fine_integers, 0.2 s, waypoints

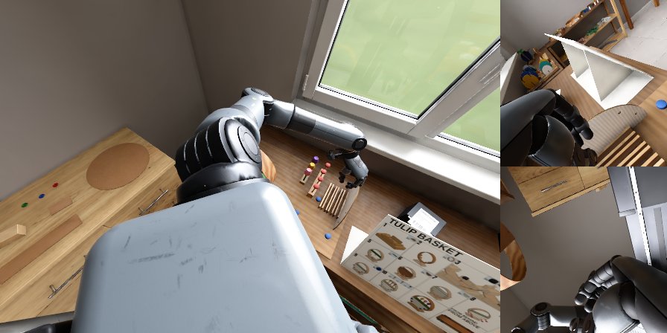R 249 51 245, 27 81 53, -95 30 3, 18, tips 17 30 123, 25 64 124, 6 64 125, -13 40 67. L 570 263 194, -2 -2 -100, -47 88 -1, 12, tips 17 -33 124, 25 -62 125, 6 -61 125, -13 -41 67. Base. Head 71 55. Camera 74 68 814, 19 54 -82, 95 -33 0
24934,5093,24480,-6189,8907,11670,1780,1656,2969,12327,2504,6385,12445,560,6412,12456,-1311,4031,6682,56975,26262,19424,7583,-30257,280,1209,1699,-3252,12390,2482,-6155,12474,560,-6069,12456,-1313,-4058,6691,0,0,0,12384,9658

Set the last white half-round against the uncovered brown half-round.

24908,5082,24490,-6192,8897,11675,1800,1664,2953,12330,2541,6319,12451,560,6338,12459,-1329,4026,6630,60381,22414,19227,9053,-30027,119,1165,1712,-3271,12388,2494,-6090,12424,560,-6103,12405,-1305,-4067,6691,1,0,-1,12381,9658
